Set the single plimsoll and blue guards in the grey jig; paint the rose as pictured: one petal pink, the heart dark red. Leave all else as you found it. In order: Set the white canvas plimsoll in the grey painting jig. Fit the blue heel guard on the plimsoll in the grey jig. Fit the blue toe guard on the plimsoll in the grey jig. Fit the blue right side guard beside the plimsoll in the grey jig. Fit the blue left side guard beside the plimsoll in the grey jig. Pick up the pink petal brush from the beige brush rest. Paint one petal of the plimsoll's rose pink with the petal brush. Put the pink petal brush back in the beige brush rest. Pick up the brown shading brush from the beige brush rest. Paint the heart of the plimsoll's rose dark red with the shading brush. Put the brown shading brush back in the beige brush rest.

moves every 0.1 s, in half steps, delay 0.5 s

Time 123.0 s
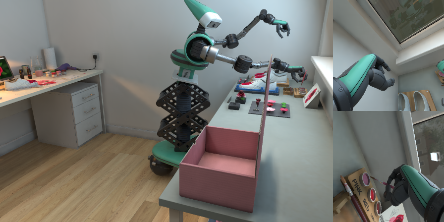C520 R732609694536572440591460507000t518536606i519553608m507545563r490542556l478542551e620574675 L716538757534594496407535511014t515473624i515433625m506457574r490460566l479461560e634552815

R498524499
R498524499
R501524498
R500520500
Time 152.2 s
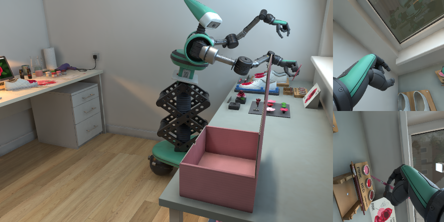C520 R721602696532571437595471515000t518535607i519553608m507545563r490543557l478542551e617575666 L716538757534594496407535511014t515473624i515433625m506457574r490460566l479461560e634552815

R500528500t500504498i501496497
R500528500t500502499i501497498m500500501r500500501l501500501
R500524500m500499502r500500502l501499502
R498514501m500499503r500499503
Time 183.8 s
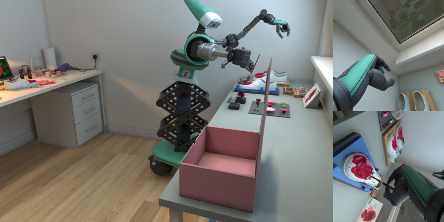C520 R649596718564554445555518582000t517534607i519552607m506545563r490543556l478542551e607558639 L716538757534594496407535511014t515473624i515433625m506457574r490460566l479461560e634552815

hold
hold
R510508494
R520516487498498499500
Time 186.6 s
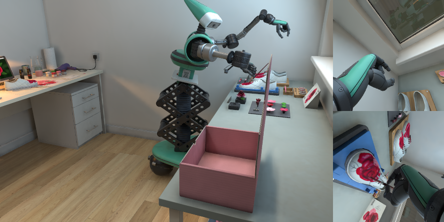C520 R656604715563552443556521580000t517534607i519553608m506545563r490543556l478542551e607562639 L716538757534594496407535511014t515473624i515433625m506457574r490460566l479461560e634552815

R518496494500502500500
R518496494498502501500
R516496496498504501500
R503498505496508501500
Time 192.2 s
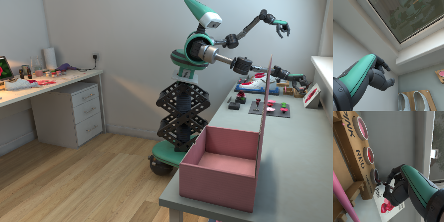C520 R721617666526566429594465502000t519535606i521552608m506545563r490543556l478542551e614573655 L716538757534594496407535511014t515473624i515433625m506457574r490460566l479461560e634552815

hold
R500478500
R498456501
R483438510e497470479
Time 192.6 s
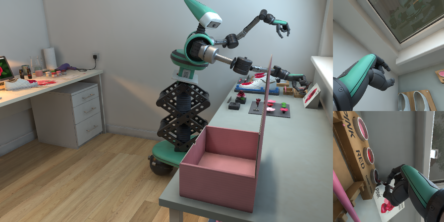C520 R721617666526566429594465502000t519535606i521552608m506545563r490543556l478542551e614573655 L716538757534594496407535511014t515473624i515433625m506457574r490460566l479461560e634552815

R463432521499496502500
R436434539496490509500
R413442554492482514500
R402450565489474520500e477472455
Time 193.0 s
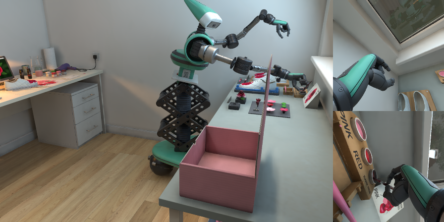C520 R721614666526566429594465501000t519535606i521552608m506545563r490543556l478542551e614573655 L716538757534594496407535511014t515473624i515433625m506457574r490460566l479461560e634552815

R401456571485466527500e479468461
R406468574480460530500e484470473
R412474576475456531500t501506498
R413486580471454530500
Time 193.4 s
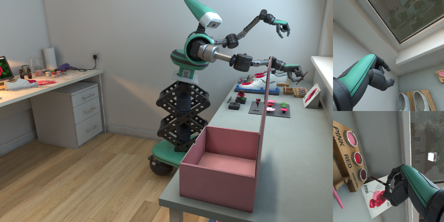C520 R711601672527566430595468507000t519535606i521552608m506545563r490543556l478542551e612567648 L716538757534594496407535511014t515473624i515433625m506457574r490460566l479461560e634552815

R412492584470454527500
R407500585471458523500e513482512
R401506584475462518500e521486524
R399516579477470515500e526496534
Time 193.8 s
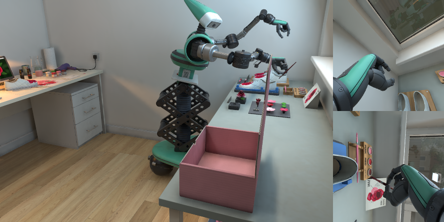C520 R692592687535562430593487535000t519535606i521552608m506545563r490543556l478542551e607561640 L716538757534594496407535511014t515473624i515433625m506457574r490460566l479461560e634552815

R402524575482476512500e530506543
R415530564488484507500t501508496e529512547
R429532550491490504500e525516546
R448530532
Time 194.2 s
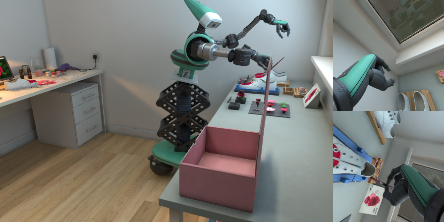C520 R673591704547555430577513562000t519534608i521551607m506545563r490543556l478542551e608558641 L716538757534594496407535511014t515473624i515433625m506457574r490460566l479461560e634552815

R469528517499498502500
R486518507
Rt501508495i499496498
hold
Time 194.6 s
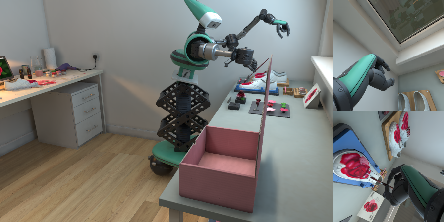C520 R655596719554550432566525571000t519534608i521551607m506545563r490543556l478542551e614558649 L716538757534594496407535511014t515473624i515433625m506457574r490460566l479461560e634552815

hold
R508506492498500501500i500497499
R516514486498498501500
R517518482
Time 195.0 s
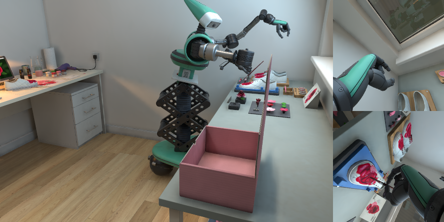C520 R649601722555549433564526572000t519534608i521551607m506545563r490543556l478542551e616561653 L716538757534594496407535511014t515473624i515433625m506457574r490460566l479461560e634552815

R515514481
R512510485
R509508490
hold
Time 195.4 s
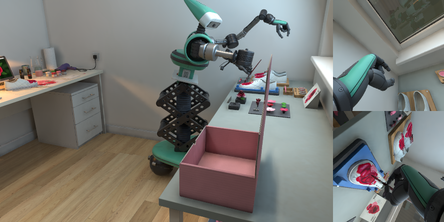C520 R650602721555549432564527572000t519534608i519550606m506545563r490543556l478542551e616561653 L716538757534594496407535511014t515473624i515433625m506457574r490460566l479461560e634552815

hold
R507498496500498500500
R517496492502498499500t500509494i500498499
R519496491
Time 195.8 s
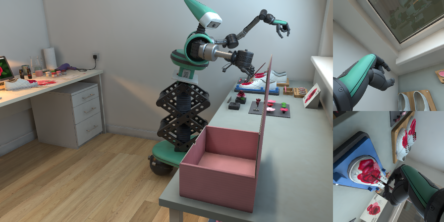C520 R653604718555549433564528572000t519534608i519551607m506545563r490543556l478542551e613562649 L716538757534594496407535511014t515473624i515433625m506457574r490460566l479461560e634552815

R519496492500500500500
R518494496
R516494496t500507496i501494498
R509496496
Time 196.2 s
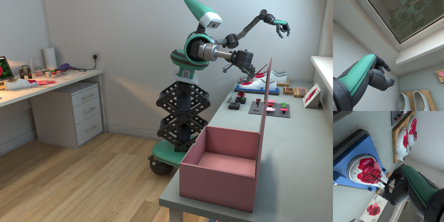C520 R654605717556549433563528573000t519534608i519551607m506545563r490543556l478542551e613562648 L716538757534594496407535511014t515473624i515433625m506457574r490460566l479461560e634552815

hold
hold
hold
R488490513t501506497i502493495
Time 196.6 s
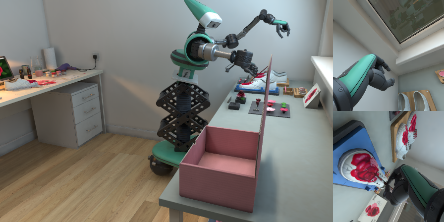C520 R658604715556549433563527573000t519535606i519554608m506545563r490543556l478542551e612561646 L716538757534594496407535511014t515473624i515433625m506457574r490460566l479461560e634552815

R483480526e517490523
R501470535504506501500e524486535
R530466535507512506500
R570474518513524512500
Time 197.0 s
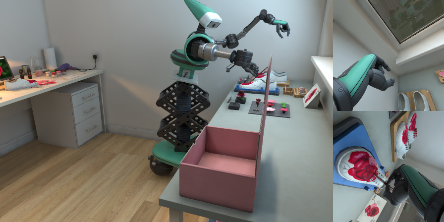C520 R659604715556549433563527573000t518536606i519554610m506545563r490543556l478542551e611561646 L716538757534594496407535511014t515473624i515433625m506457574r490460566l479461560e634552815

R597484501523536516500
R597494484529542516500
R581500476531544514500t500505498i500493495
R565506472534546513500
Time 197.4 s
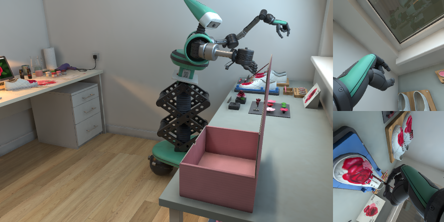C520 R659599720554551433565526572000t519536605i520553609m506545563r490543556l478542551e614559650 L716538757534594496407535511014t515473624i515433625m506457574r490460566l479461560e634552815

R555508471534546511500e503508511
R546510473533544509500e502508507
R542512474534544505500e501512504
R538516475534546503500
